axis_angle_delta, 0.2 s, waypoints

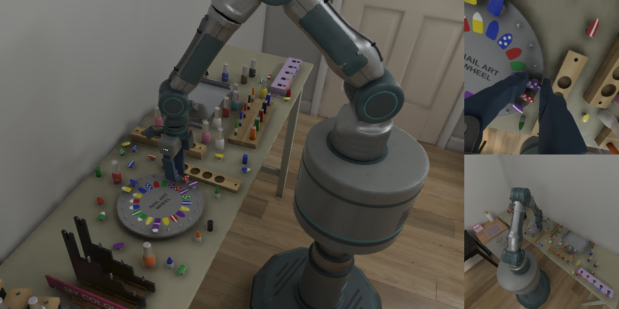R 405 345 849, 0 -2 -100, 32 -95 2, 25. Base. Camera -248 969 1672, 46 -61 -64, -78 -63 5

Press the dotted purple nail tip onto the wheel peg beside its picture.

position: -0.1 -0.1 -0.7; rotation: 0.10 -0.98 -0.17 0.1; gripper: 0.0
